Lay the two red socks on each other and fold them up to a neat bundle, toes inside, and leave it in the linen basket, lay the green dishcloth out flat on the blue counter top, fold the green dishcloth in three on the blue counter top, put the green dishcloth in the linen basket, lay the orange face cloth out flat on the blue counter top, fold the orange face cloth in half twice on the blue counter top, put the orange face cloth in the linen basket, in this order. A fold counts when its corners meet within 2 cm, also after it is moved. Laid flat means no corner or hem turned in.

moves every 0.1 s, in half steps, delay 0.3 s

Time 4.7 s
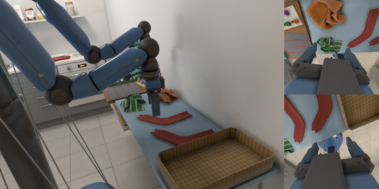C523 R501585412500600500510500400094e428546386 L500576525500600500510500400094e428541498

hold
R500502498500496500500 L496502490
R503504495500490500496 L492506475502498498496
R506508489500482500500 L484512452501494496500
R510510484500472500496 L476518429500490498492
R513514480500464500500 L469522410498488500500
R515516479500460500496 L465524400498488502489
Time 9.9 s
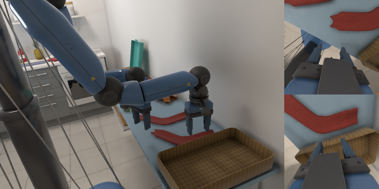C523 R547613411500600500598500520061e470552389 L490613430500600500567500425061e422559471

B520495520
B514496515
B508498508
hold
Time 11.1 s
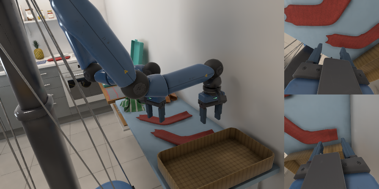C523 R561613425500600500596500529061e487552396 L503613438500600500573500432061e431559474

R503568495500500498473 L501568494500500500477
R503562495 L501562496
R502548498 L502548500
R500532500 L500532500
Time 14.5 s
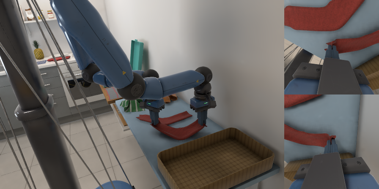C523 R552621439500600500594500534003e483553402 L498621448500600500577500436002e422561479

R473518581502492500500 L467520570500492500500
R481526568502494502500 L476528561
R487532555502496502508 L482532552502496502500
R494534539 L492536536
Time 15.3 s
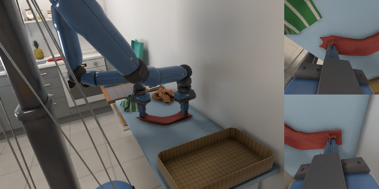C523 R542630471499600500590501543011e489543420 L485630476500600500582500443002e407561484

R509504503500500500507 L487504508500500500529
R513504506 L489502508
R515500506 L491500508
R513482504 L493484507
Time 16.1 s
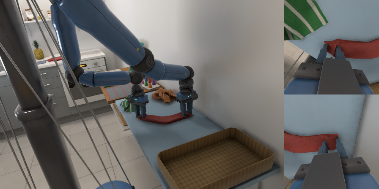C523 R546629474499600500590501543031e492540422 L483629480500600500582500443031e403561484

R496492499
R500500502500500500500
hold
L502500500
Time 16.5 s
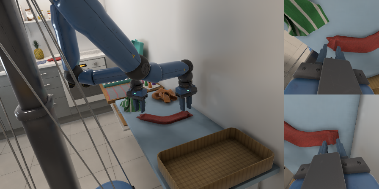C523 R544622473500600500590500543031e489543419 L482622479500600500582500443031e402561484

R500500498
hold
hold
hold
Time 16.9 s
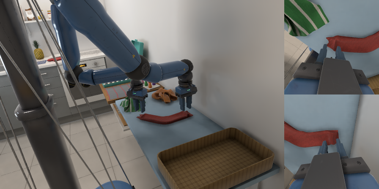C523 R544623473500600500590500543031e489544419 L483623479500600500582500443031e403561484

R498500498 L498498500
hold
hold
hold
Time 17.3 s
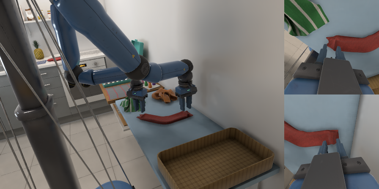C523 R544622473500600500590500543031e488544419 L482622479500600500582500443031e402561484

R497490470503510504505 L500500500500500500503
R497482436505520507511 L500500500500500500505
R495478406508528509500 L502498498
R494472390510534511518 L501498496500498500506
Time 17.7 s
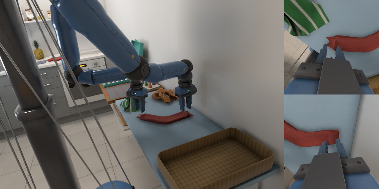C523 R544622470499600501591501540031e487545417 L482622479500600500582500443031e402561484

R493470382512538510500
R493470382512538510506 L500498500
R493472384512536510500 L500498500
R493472386511536508505 L500500500500500500505
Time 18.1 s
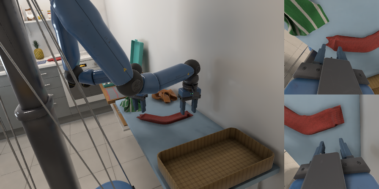C523 R543616447493599509598505517049e479554400 L482622479500600500582500443039e403561484

R493474396511532506500 L502508500500500498500
R495478410509528505500 L502518500497500496500
R497488446505518503500 L500536500495500493500
R499496480 L498552500494500491500
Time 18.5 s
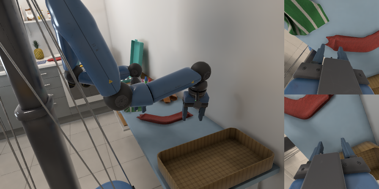C523 R541610423491597521599511492060e470559388 L483623479501600499583499443044e403561484

L498544500
L500528502498500498482
L504512499
L504512499502500498490
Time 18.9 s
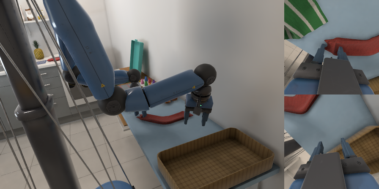C523 R541608416491597524598513484060e468559386 L482632479505600496582494444044e400561484

L509510494502500498490
L511510492500500500490
L514510490500500500490
L513510492500500500490
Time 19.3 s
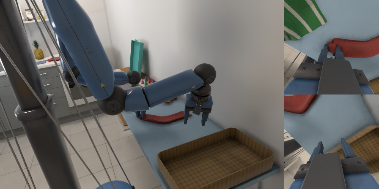C523 R541608416491597524598513484060e468559386 L483632478506600496582493444027e401561484

L511508492500500500490
L504506497500500500490
L498506500500500500492
L498506500500500500491
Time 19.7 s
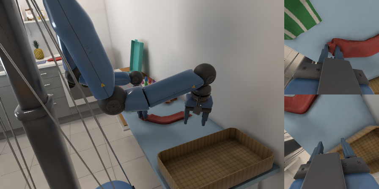C523 R541608416491597524598513484060e468559386 L486632476506600496582493443017e404561484

L498506500500500502491
L496506501500500502495
hold
hold
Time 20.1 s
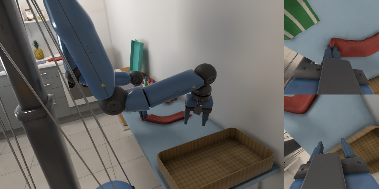C523 R541608416491597524598513484060e468559386 L487632476506600496582493443009e404561484

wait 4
R500500502
hold
hold
hold
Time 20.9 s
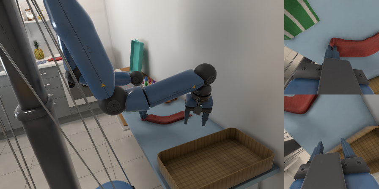C523 R541608416491597524598513484060e468559386 L487632476506600496582492443004e404561484

L502488500503496508500
L512468496508492513500
L535446488511484516500
L553436479509476517500
L571450474507468519500
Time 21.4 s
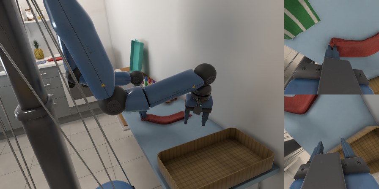C523 R541608416491597524598513484060e468559386 L487630476503600498583496445004e407561484

L580472471507462519500
L580498471507462517500
L573520474504466513500
R500500500 L552536481501474508500
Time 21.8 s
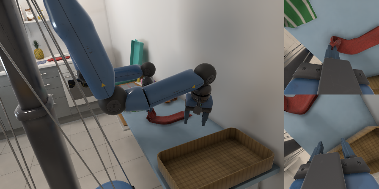C523 R541608416491597524598513484060e468559386 L500619471490599504592511463004e431559480

L531542489500484502523
L515532493
L508516497499498496530
L506508499499498492500
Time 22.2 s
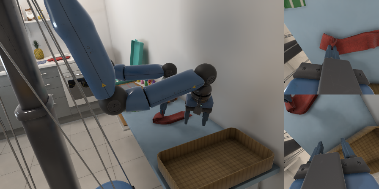C523 R542608416491597524598513484060e469559386 L514624466479598503597521486004e449553477

L508504499498500488500
L512504498497500484500
L512504498497500482500
L520502499497500482500
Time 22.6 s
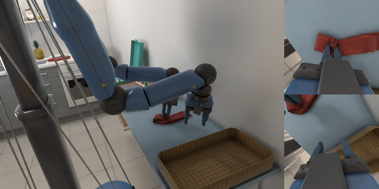C523 R541608416491597524598513484060e469559386 L516628466483598502598517488028e449554477

L528502497498500486500
L534502496500500490500
L539500493501500492500
L537486494
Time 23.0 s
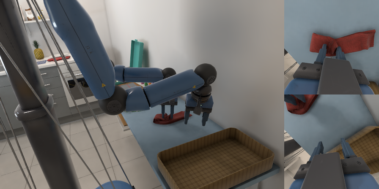C523 R541608416491597524598513484060e469559386 L520629465495600500599505488034e446555478

L534470498500498498500
L535462506500484500500
L541462516500468500504
L556476529500448500500
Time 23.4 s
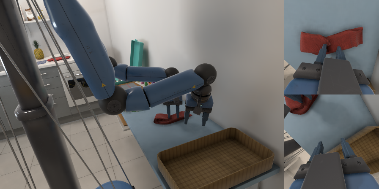C523 R541608416491597524598513484060e469559386 L528627464500600500599500488034e451552477

L565492536500434500505
L549498528500442500500
L525500516500458500500
L510500509500478498500
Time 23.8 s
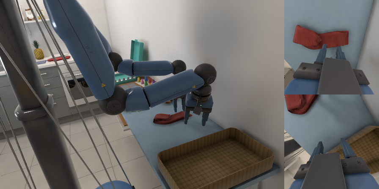C523 R541608416491597524598513484060e469559386 L539621469500600500598500518035e463546478

L500498502
L498498498500500500500
hold
L500500500
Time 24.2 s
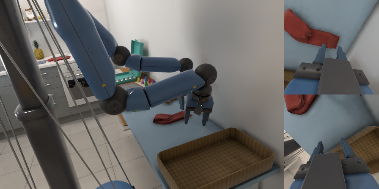C523 R542608416491597524598513484060e469559386 L544621472500600500590500544039e467543479

hold
L500504500
L503520504
L507538507
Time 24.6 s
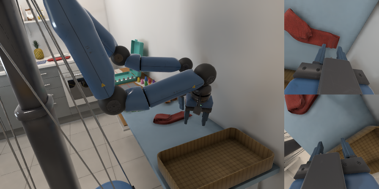C523 R541608416491597524598513484060e469559386 L544621472500600500590500544039e467543479

L510546509
L507546507
L505536503
L500522502500500500484
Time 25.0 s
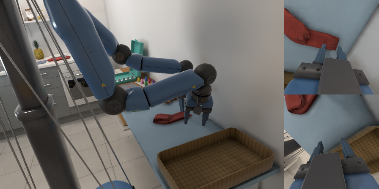C523 R541608416491597524598513484060e469559386 L545627473500600500590500543039e472539479

L498512500
L494512499500500498471
L489512498
L489512498502500498490
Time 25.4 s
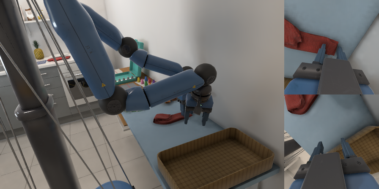C523 R541608416491597524598513484060e469559386 L546632474499600500590501543039e479532479

L487512496502500500493
L483512495500500500494
L483510495500500500495
L485508496500500502492
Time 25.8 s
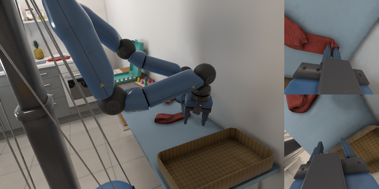C523 R541608416491597524598513484060e469559386 L545632473500600500590500543011e474537479

L492508499500500502493
hold
hold
hold
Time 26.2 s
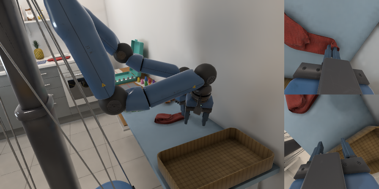C523 R541608416491597524598513484060e469559386 L543632472500600500590500543005e471539478

hold
L496508501500500500490
hold
hold
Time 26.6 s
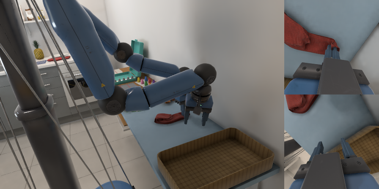C523 R541608416491597524598513484060e469559386 L543632472500600500590500543006e471539478

L492486499502502498500
L484464499502506498500
L471448497501514496500
L458440493503522493500
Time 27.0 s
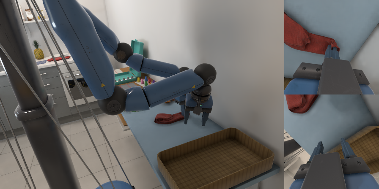C523 R541608416491597524598513484060e469559386 L543631472500600500590500543004e469542478

L443442489504528489500
L427450488504536485500
L412466484503544483500
L408494485503548483500
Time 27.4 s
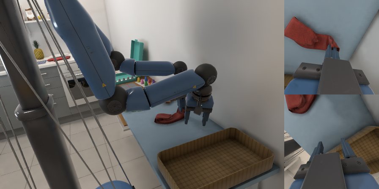C523 R542608416491597524598513484060e469559386 L536620471505600501595495532004e452552479

L419522487502542486500
L440542490501532492500
L462546492499520496518
L481536495500510498500
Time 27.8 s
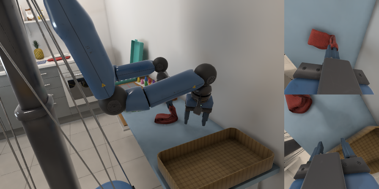C523 R541608416491597524598513484060e469559386 L518616468518598500598482500004e426560481

L490522500500504502530
L490510502501502508500
L490502502502500512500
L488502502503500516500
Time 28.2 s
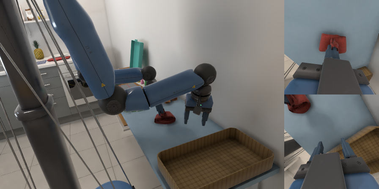C523 R541608416491597524598513484060e469559386 L511625466520598497597479487004e420561482

L484504503501500518500
L478502502501500516500
L470502503502500514500
L462502504502500512500
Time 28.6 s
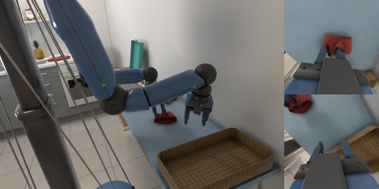C523 R541608416491597524598513484060e469559386 L508626467510599499599489487034e424560481

L458496505501500508500
L461480507
R493500509500506500503 L463466512500504500503
R482502527498522498500 L464456526500514500500
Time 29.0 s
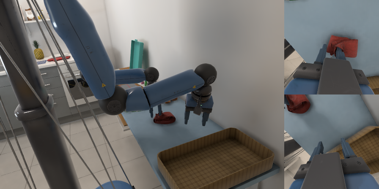C523 R541608416491597524598513484060e469559386 L501626468501600500599499487034e421561482

R469504548494542499510 L457458544500524502508
R453504573490562500500 L444470564500536502500
R443504586486574500507 L436482577500544500505
R440506589486578500500 L434486580500546500500
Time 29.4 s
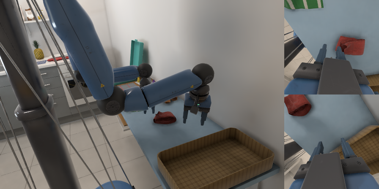C523 R539609420495597523595512473070e464560386 L493618472500600500598500479042e412561483

R442506589488578504507 L434486578500546500505
R444506590491578506500 L434486580502546500500
R442506591489580508507 L434486582502548502505
R442508591491580510500 L434486582502548502500
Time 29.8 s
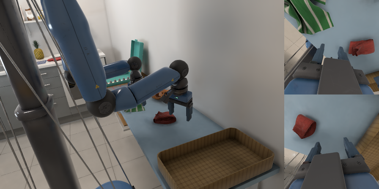C523 R526610439505599513566507425083e457561388 L479614488500600499586499449052e398560481

R445506586494574511503 L438486577502544500503
R454504568495560509500 L449490561502536500500
R469502548497542507500 L466494542502524502500
R485502521499520504500 L483496521502512502500
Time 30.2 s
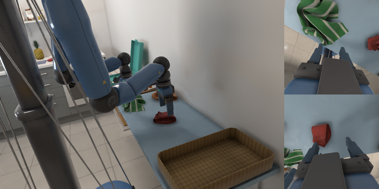C523 R514611458504600502513502401094e461559397 L464611506500600499562499422060e391558473

R499500504
hold
hold
hold
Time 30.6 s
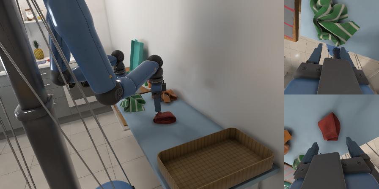C523 R508612467500600499487499401094e463558401 L458609513500600500550500413060e391558469

hold
hold
hold
L500500502
